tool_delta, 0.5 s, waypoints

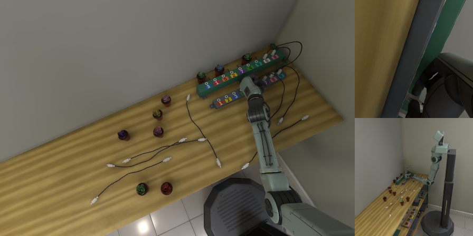R 332 796 511, 69 33 64, -69 2 73, 2, tips 21 40 129, 24 69 132, 8 54 75, -14 51 68. Base. Camera 840, -10 92 37, 99 11 0

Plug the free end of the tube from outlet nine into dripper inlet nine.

R475490459500512500513t502492500i499510498m499499513r500498510 B500500500
